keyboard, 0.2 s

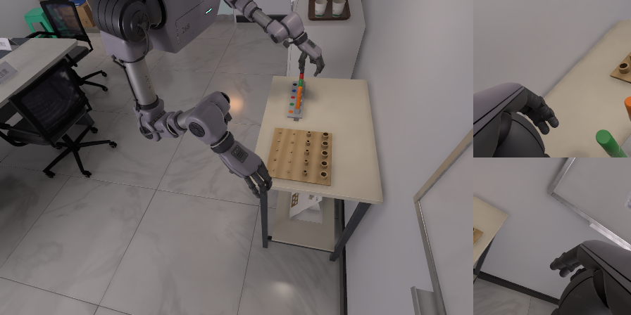R -23 607 423, 0 100 0, 88 0 -48, 96, tips 15 -12 123, 26 105 124, 5 106 125, -16 106 122, -40 102 103. L 269 680 1045, 1 100 -1, -88 1 47, 49, tips 15 -14 124, 23 -77 125, 5 -78 126, -11 -40 66, -27 -37 59. Base. Camera 849, -8 77 63, 100 10 0

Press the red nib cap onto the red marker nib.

L> f1 x4 thumb 0 -1 0
